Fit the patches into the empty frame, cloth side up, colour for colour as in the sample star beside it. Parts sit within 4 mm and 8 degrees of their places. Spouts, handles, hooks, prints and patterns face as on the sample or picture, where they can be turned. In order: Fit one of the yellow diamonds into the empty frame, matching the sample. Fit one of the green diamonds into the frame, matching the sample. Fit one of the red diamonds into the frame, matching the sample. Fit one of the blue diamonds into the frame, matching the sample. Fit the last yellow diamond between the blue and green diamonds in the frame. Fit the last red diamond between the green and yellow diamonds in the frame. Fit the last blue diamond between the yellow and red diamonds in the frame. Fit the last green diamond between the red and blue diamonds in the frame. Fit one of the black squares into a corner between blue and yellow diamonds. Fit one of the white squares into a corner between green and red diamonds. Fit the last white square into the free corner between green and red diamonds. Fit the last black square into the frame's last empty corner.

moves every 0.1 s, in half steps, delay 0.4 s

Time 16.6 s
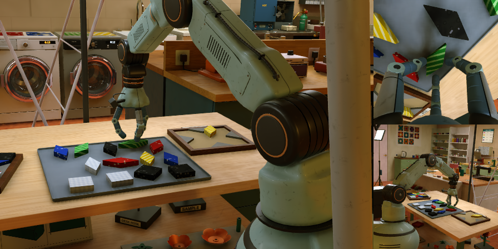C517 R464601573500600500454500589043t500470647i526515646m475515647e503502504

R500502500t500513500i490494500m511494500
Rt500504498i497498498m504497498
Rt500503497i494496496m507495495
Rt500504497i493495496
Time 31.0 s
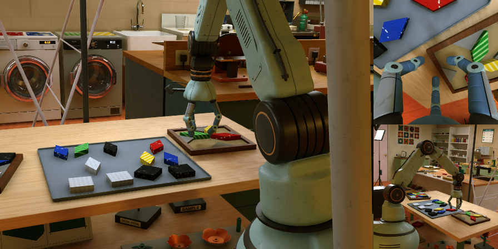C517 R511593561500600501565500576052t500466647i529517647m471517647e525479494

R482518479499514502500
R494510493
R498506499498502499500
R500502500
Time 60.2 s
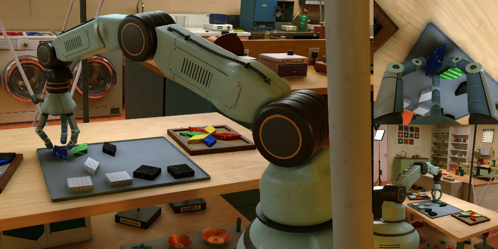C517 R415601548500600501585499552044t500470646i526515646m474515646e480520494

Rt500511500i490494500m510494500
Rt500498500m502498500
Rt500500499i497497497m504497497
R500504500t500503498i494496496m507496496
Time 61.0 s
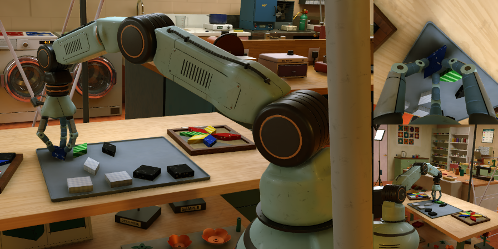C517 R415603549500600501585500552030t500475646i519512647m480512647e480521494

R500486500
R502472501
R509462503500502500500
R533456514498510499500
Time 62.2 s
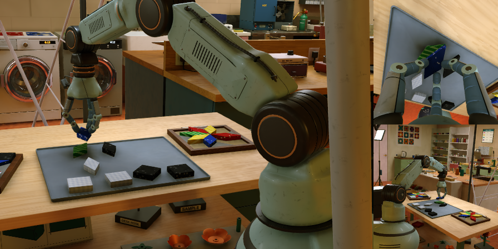C517 R435591558500600500595500532029t500475646i517512646m483513646e491504496

R637500561501544498500
R637500561501544498500
R638502559498544499500
R638506559500546500500
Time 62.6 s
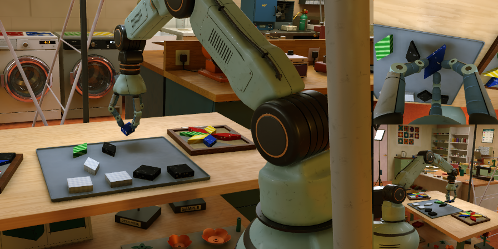C517 R466590571499600500600501497029t500475646i517512646m483513646e505496501

R636510560501544498500
R636514560501544498500
R628518558501542498500
R602518546501534498500
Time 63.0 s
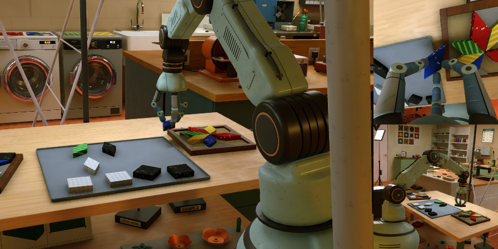C517 R496590584499600500593500464029t500475646i517512646m483513646e518494508

R574518531501524498500
R539512516501512498500
R512508507501504498500
hold
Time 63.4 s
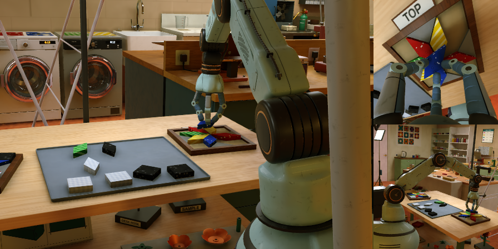C517 R525593597499600500576500435029t500475646i517512646m483513646e532500517

hold
hold
R500500500
R501504503
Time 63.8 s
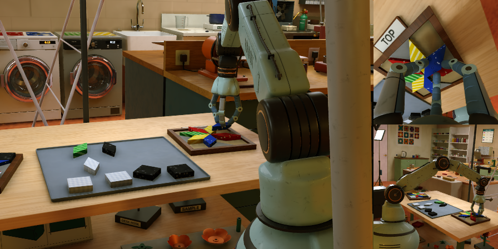C517 R536596602500600500568500427029t500475646i517512646m483513646e537504521

R501508503
R500510500
R497508497
R494506493
R494506493
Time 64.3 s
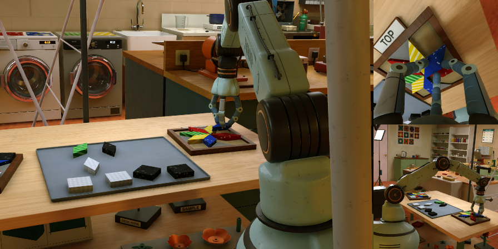C517 R536597602500600500568500427029t500475646i517512646m483513646e537504521

R495506496
R496506499
R498506499
R500506500
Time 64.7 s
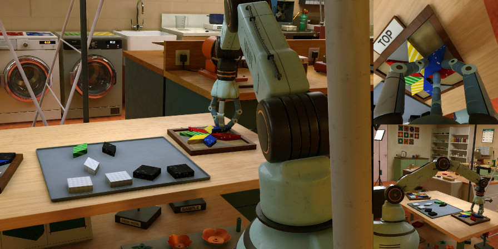C517 R535598602500600500568500427029t500475646i517512646m483513646e537504521

R502506501
R502506501
hold
hold
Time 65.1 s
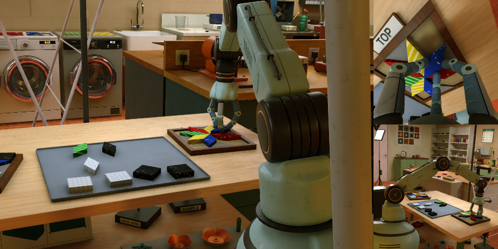C517 R535600601500600500568500427029t500475646i517512646m483513646e536504521

hold
Ri498497498m502496498
Rt500501499i501499499m498498499
Rt500498500i506501500m494501500
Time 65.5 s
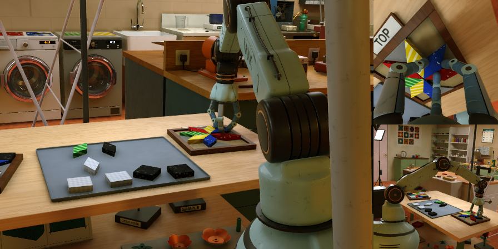C517 R535601601500600500568500427029t500475646i517512646m483513646e536505521

Rt500496500i508502501m492502501
Rt500496501i507503502
hold
R500498500
R500492500
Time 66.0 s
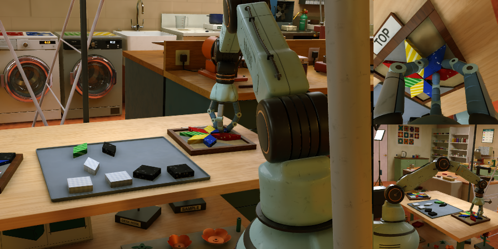C517 R535601601500600500568500427033t500474646i520512645m480512646e536505521

R496484499t500499500
R487476495
R465470485500496500500
R432468471500488500500
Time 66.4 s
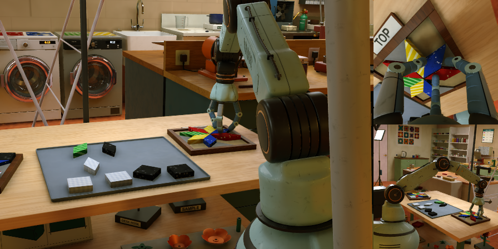C517 R535600601500600500568500427042t500471647i525515647m475514646e536505521

R403472458500484500500
R381480448500482500500
R371488444500480500500
R366496442499478502500
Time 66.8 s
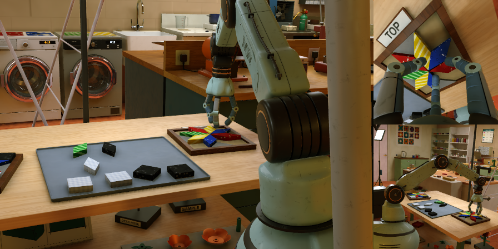C517 R530595599500600500570500429043t500470647i526515647m475514646e534502519

R368500443499478502500
R367500445500480500500
R367500445500480500500
R368502443497478501500
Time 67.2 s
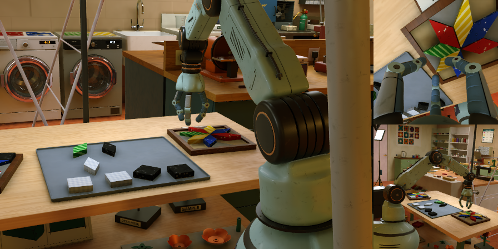C517 R503591588501600501580500440043t500470647i526515647m475514646e523495511

R369506444497478501500
R369512446499480502500
R367518445499480502500
R369524444499480502500
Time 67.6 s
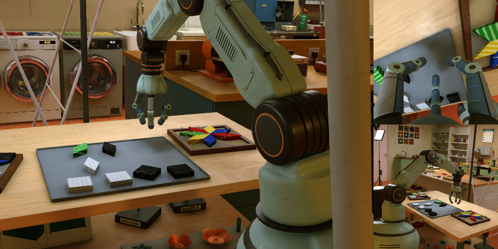C517 R474591575501600501588500453043t500470647i526515647m475514646e510495503

R386526452499482502500
R413524464500486500500
R445520476502490501500
R474514488501496503500
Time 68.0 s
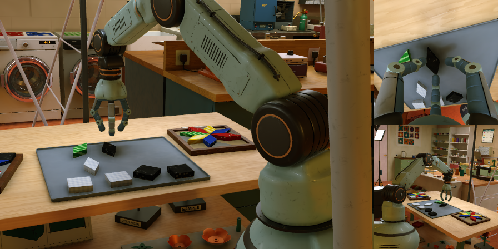C517 R445594563501600500595499468043t500470647i526515647m475514646e497501499

R492510497
hold
hold
hold
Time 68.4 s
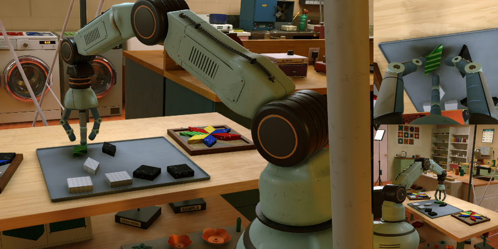C517 R428599555501600501597499477043t500470647i526515647m475514646e487511496

R499504496500496500500
R500510494500494500500
R499514496
R501514498
R501514498
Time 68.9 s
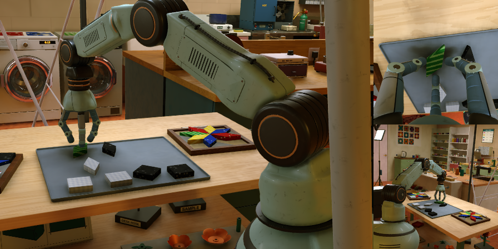C517 R428600555500600500597500477043t500470647i526515647m475514646e486511496

R500510500t500507500i494497500m505498501
Rt500513500i489494500m510494501
Rt500501499i496497499m503498499
Rt500503497i495496496m505496496
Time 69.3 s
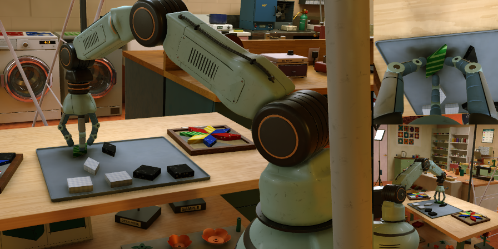C517 R428603554500600500598500479043t500470647i526515647m475514646e486512496

Rt500505496i493495495m507495495
Ri494496497m505496497
Rt500507498i495496498m505496498
R500494500i494496498m506496498
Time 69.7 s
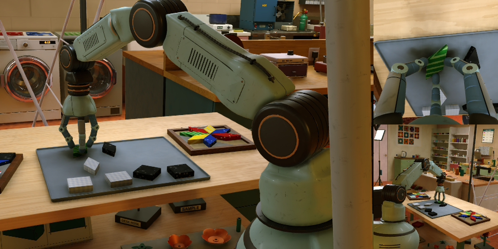C517 R428603554500600501598500479038t500473648i523514649m477514649e486512496

R500486500t500504499
R502472501
R509460503500498500500
R533456510500490500500
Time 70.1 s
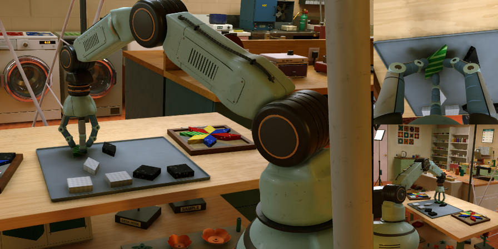C517 R428603554500600500598500479032t500476645i520513646m479512646e486512496

R562458516498484499500
R599464528498476499500
R624478533500468500500
R636488537500464500500
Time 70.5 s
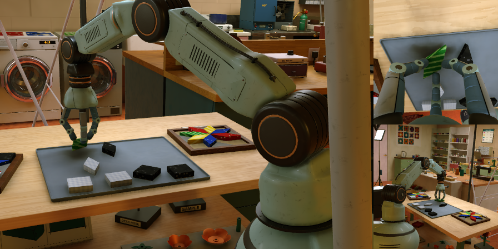C517 R430597555500600500598500481030t500475646i518512645m482512645e487509496

R639496538500464500500
R641500539498464499500
R640500536498464499500
R641500539500462500500
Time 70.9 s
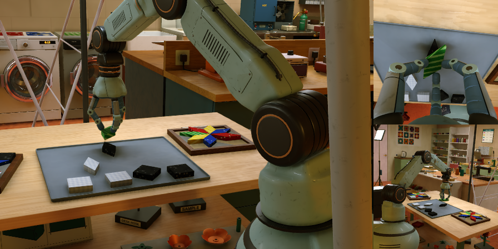C517 R452591561500600500600500501029t500475646i518512645m482512645e498497495

R641502539501464498500
R639506538501464498500
R639510538500462500500
R634514536500464500500
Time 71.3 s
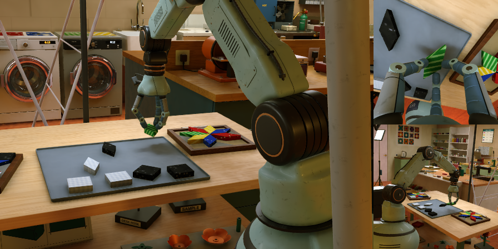C517 R483590569499600500596501528029t500475646i518512645m482512645e511489498

R632518535501466498500
R605518528501472498500
R575516521501480498500
R541512511501490498500
